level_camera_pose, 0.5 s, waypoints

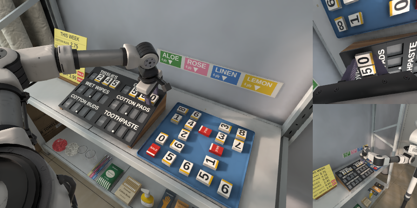R -7 460 571, 8 96 26, -50 27 -83, 45. Base. Camera 567, 2 66 75, 100 -2 0
R498615393508596526450527417045 B500500500

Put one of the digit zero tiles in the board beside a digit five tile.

R498617393516595526451531419060
